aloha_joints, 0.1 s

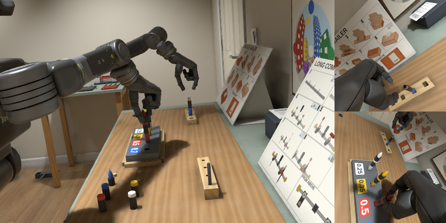R joints 103 34 -87 105 82 -62 26, 493 -27 118, 0 -1 -100, 66 75 -1, 3, tips 14 33 124, 16 58 125, 6 44 68, -9 40 60, -21 40 54. L joints 95 46 -73 78 67 -75 32, 644 294 140, 0 0 -100, -100 0 0, 13, tips 15 -27 124, 15 -67 125, 7 -43 74, -10 -40 66, -21 -39 59. Torso joints 232. Base. Camera 581 -996 371, -2 97 -24, 100 0 -10
[1.664, 0.802, -1.271, 1.370, 1.168, -1.303, 0.551, 0.14, 0.015, -0.027, 0.124, 0.015, -0.067, 0.125, 0.007, -0.043, 0.074, -0.010, -0.040, 0.066, -0.021, -0.039, 0.059, 1.792, 0.601, -1.510, 1.833, 1.438, -1.086, 0.445, 0.03, 0.014, 0.033, 0.124, 0.016, 0.058, 0.125, 0.006, 0.044, 0.068, -0.009, 0.040, 0.060, -0.021, 0.040, 0.054, 0.232, 0.000, 0.000, 0.000]

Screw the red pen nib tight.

[1.663, 0.802, -1.271, 1.370, 1.168, -1.303, 0.551, 0.14, 0.015, -0.027, 0.124, 0.015, -0.066, 0.125, 0.007, -0.044, 0.074, -0.010, -0.040, 0.065, -0.021, -0.040, 0.059, 1.847, 0.537, -1.563, 1.912, 1.207, -1.266, 1.040, 0.00, 0.017, 0.044, 0.120, 0.018, 0.048, 0.122, 0.006, 0.044, 0.065, -0.009, 0.041, 0.057, -0.021, 0.041, 0.052, 0.232, 0.000, 0.000, 0.000]
